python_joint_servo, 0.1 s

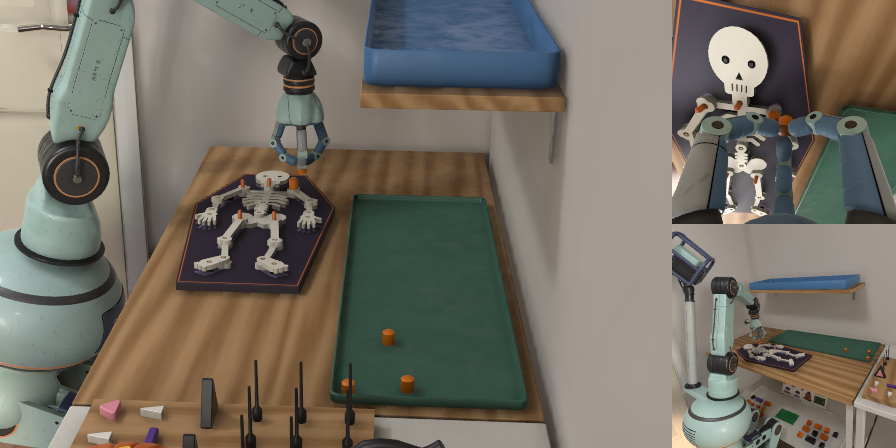R joints -23 -2 111 -7 58 47, 388 139 75, 1 -1 -100, 93 -36 2, 12, tips 0 -14 132, 13 7 131, -12 7 132. Torso joints 28. Base. Camera 561 -1755 745, -5 92 -38, 100 6 1
arm.servo_j([-0.398, -0.031, 1.933, -0.128, 1.007, 0.824])
arm.gripper.move(0.012)
arm.move_thumb(0.000, -0.014, 0.132)
arm.move_index(0.013, 0.007, 0.131)
arm.move_middle(-0.012, 0.007, 0.132)
torso.move(0.028)
base.move(0.000, 0.000, 0.000)

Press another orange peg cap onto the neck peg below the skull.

arm.servo_j([-0.450, -0.123, 2.058, -0.142, 0.991, 0.886])
arm.gripper.move(0.000)
arm.move_thumb(0.000, -0.008, 0.128)
arm.move_index(0.006, 0.003, 0.127)
arm.move_middle(-0.005, 0.003, 0.127)
